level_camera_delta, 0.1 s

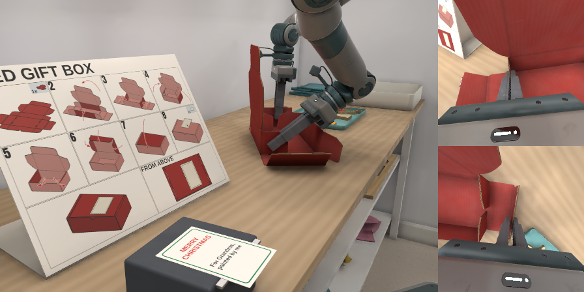R 196 272 1257, -4 100 0, -3 0 100, 9. L 140 283 954, -78 63 -2, -2 0 100, 2. Base. Camera 315, 0 29 96, 100 0 0

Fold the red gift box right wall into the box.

R500502500500500500491 L499506500499500497498 B500500500
